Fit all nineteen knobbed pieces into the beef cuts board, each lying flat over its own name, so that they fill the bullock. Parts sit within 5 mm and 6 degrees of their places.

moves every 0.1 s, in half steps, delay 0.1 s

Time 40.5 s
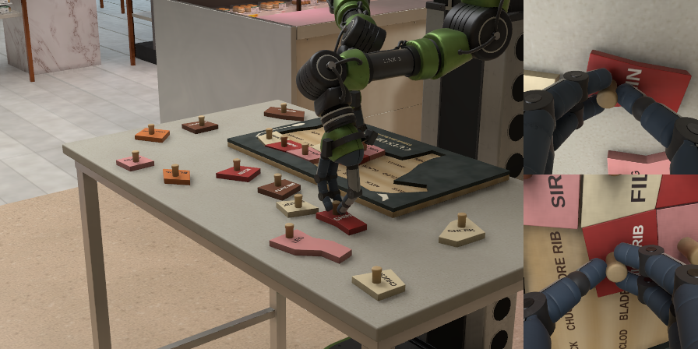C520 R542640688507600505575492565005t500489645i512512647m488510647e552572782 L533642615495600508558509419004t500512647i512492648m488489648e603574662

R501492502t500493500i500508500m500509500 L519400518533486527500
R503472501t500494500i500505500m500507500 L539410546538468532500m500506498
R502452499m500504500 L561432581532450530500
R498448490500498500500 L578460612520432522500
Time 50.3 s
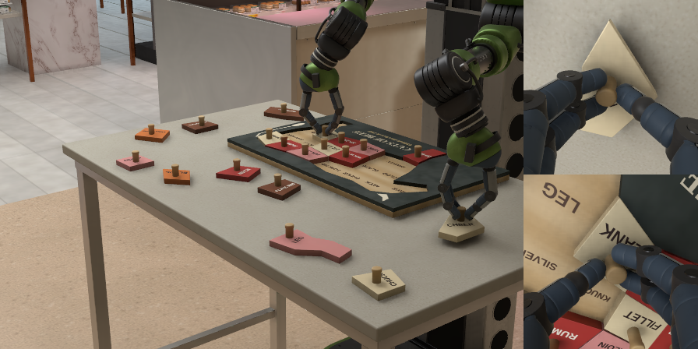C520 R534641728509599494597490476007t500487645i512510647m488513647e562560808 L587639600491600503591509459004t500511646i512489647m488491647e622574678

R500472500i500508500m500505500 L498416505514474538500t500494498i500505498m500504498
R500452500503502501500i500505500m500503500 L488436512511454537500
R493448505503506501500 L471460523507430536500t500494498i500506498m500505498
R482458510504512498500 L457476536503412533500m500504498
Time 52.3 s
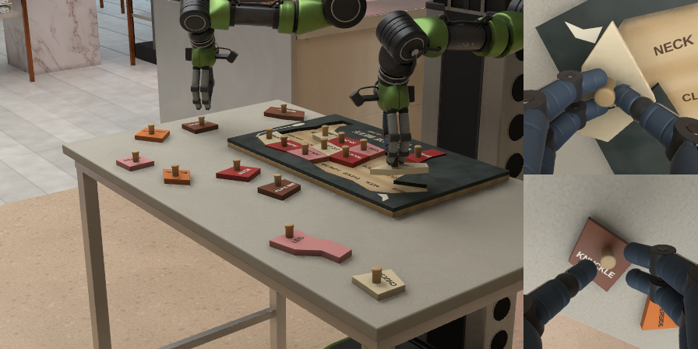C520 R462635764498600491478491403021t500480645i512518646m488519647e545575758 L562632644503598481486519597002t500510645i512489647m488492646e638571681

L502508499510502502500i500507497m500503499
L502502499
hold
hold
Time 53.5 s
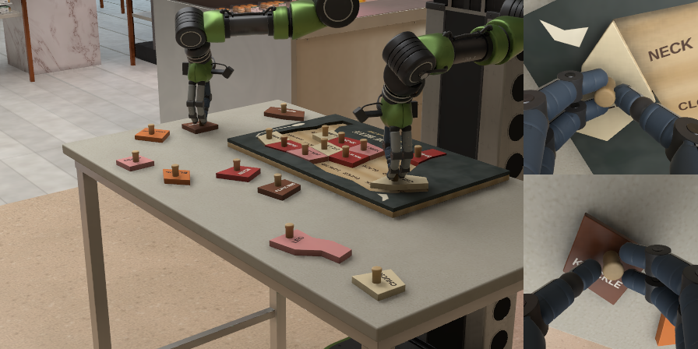C520 R460644764498600492475491404013t500485645i512515647m488515647e542574758 L563638644501600490483510598002t500510645i512489647m488492646e635572682

Rt500505500i500495500m500495500 L504512498
Rt500502500i500495500m500495500 L504508500
Rt500499500i500500499m500495500
Rt500503499i500498499m500498499 L502502499
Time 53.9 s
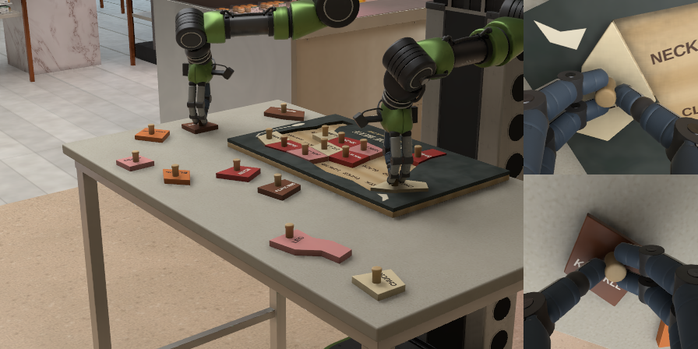C520 R460644764498600492475491404005t500488646i512511647m488510647e542574758 L563640644501600490483510598002t500510645i512489646m488492646e635572682

Rt500507497i500496498m500497498
hold
Rt500505498m500498499
hold
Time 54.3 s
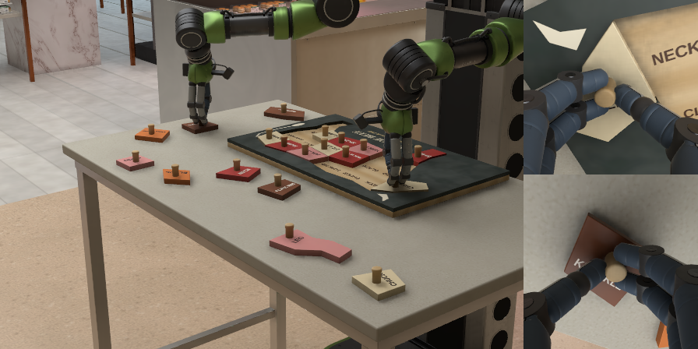C520 R460644764498600492475491404003t500490645i512511647m488509646e542574758 L563641643501600490483510598002t500510645i512489646m488492646e635572682

hold
hold
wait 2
R503482501 Lt500497499i500503499m500501500
R503464501496500502500 Lt500501500i500501500m500501500
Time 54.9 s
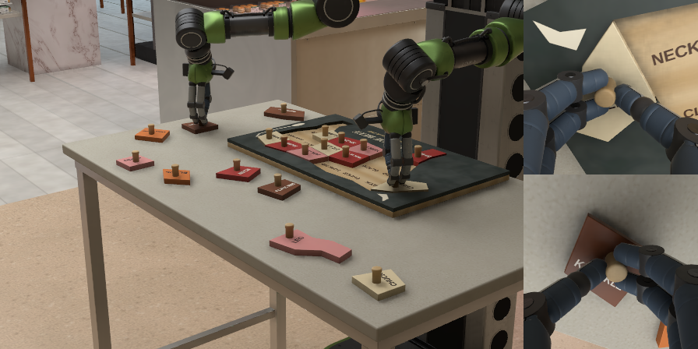C520 R460644764498600492475491404003t500490645i512511647m488509646e542574758 L563641643501600490483510598002t500510645i512489646m488492646e635572682

R503440501486500504500 Lt500502500i500499500m500498500
R505422502475502507500 Lt500503500i500497500m500497500
R507414497465508510500 L503498501t500504500i500496500m500495500
R514418487460516513500 L503490501t500507500i500492500m500490500
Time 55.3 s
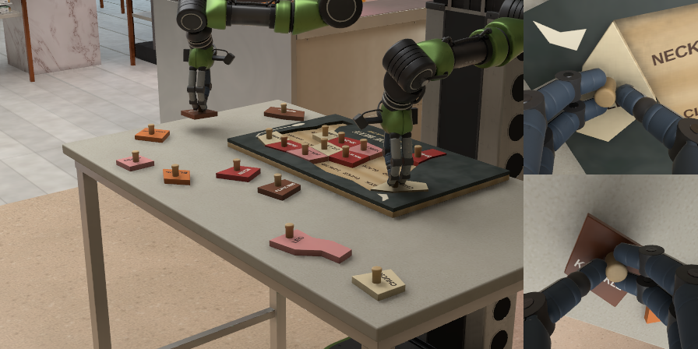C520 R460633764495598482474481405003t500490645i512511647m488509646e545574758 L563641643501600490483510598007t500512645i512487647m488490646e635572682

R524440466461532515500 L503470501m500491500
R535464439465548515500i500494498m500497498 L501452502502500499500i500497500m500494500
R552484408474562511500t500505498 L492450506t500502500
R569492386482570510500 L474460511502504499500
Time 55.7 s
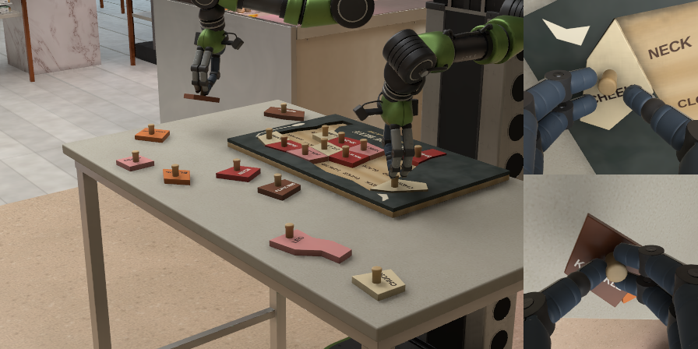C520 R464623757480591463458458419003t500490645i512511647m488509646e552575758 L563635644501600491483509598020t500519645i512481647m488482647e635572682

R584496375488572507500t500506498m500497499 L440476528500510500500
R597496376492572506500 L405488543500516500500
R609498384496570502500 L375496558500520500500
R618502395498568496500 L358498565502522499500
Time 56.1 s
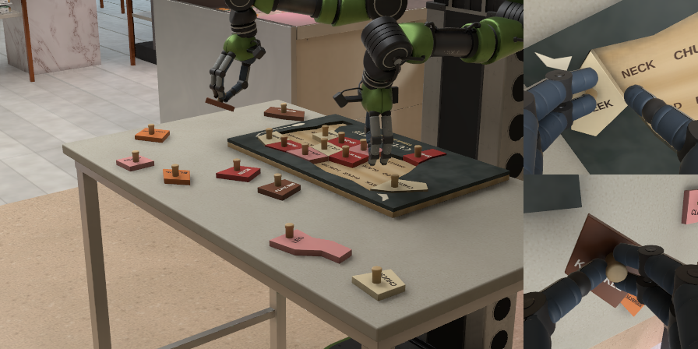C520 R478622735460587471431451447002t500490645i512511647m488509646e569573762 L551631649501600490489510599021t500519645i512482647m488482647e631573676

R629504410501568491500 L352498570503522501500
R636504427500568489500 L348498572501522502500
R641504448501568487500 L348498572501522502500
R640506466499568483500 L350498571501524502500
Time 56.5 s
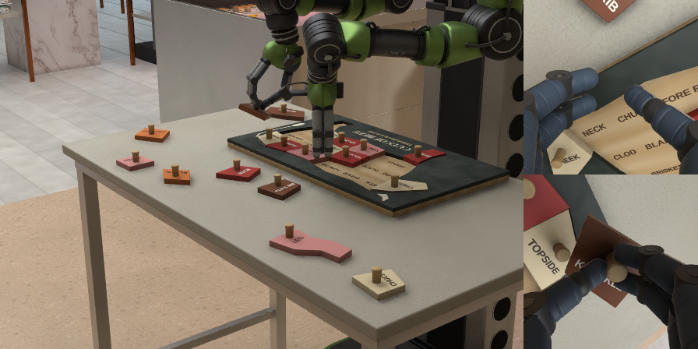C520 R500623719455589490413454481002t500490645i512511647m488509646e575570776 L525631661500600490503510599021t500519645i512482647m488482647e612575667

R623510487499562477500 L352498570503524501500
R598518499497554468500 L353500567501524502500
R564536507495538463500 L366506562501522502500
R535554507492524462500 L386516553501518502500
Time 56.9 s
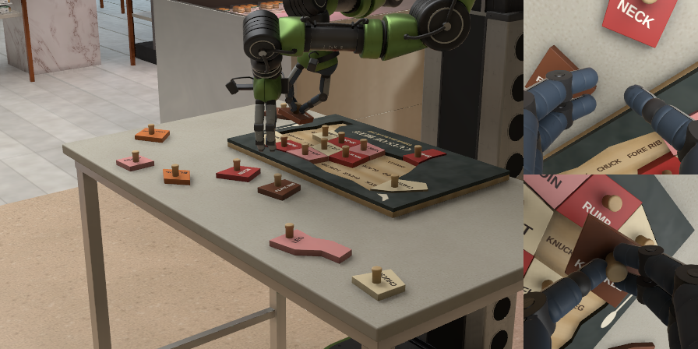C520 R521625717468595505406468514002t500490645i512511647m488509646e573568787 L498631673499600491518509598021t500519645i512482647m488482647e585569666

R515556504491512465500 L424524537501512502500
R507546501492504471500 L460526519
R504528500494500481500 L487518506
R504512498
